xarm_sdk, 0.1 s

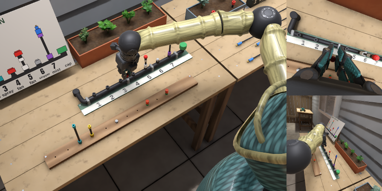R 773 55 128, 25 3 -97, 13 -99 0, 15. Camera -13 351 1159, 51 -25 -82, -44 -90 0
arm.set_servo_cartesian([773.4, 55.5, 127.8, -179.9, -14.6, 7.5])
arm.set_gripper_position(115)

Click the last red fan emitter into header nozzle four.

arm.set_servo_cartesian([802.8, 22.0, 129.5, -180.1, -14.9, 7.4])
arm.set_gripper_position(3)
